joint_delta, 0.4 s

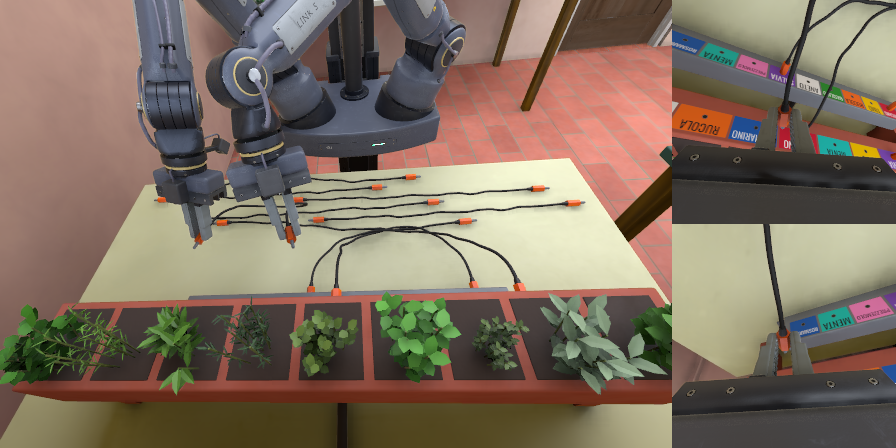R joints -3 24 -10 104 -38 30 36, 532 -303 149, 40 -11 -91, 28 96 0, 14. L joints -50 61 -19 59 -22 62 63, 575 -117 201, 40 12 -91, -28 96 1, 14. Torso joints 504. Base. Camera 868 2 583, -61 -9 -78, -1 99 -10

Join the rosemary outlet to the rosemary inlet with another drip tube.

R582625544455492394389486 L569565546415498455365486 B500500500
